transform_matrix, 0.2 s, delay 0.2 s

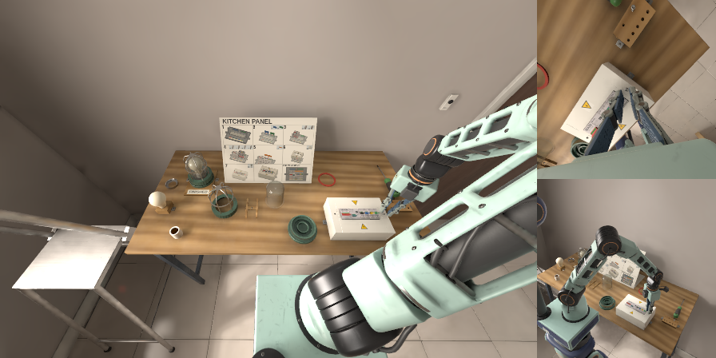R 330 -303 112, 0 -1 -100, -61 -79 1, 15. Base. Head 0 50. Camera -3 135 687, 64 0 -77, 0 -100 0
matrix: 0.790 -0.614 -0.004 0.330 -0.614 -0.790 -0.006 -0.303 0.001 0.007 -1.000 0.112; gripper: 0.015
base: 0.000 0.000 0.000
head: -0.001 0.878

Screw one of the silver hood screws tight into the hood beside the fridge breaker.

matrix: 0.970 0.245 -0.003 0.330 0.245 -0.969 -0.010 -0.304 -0.005 0.009 -1.000 0.112
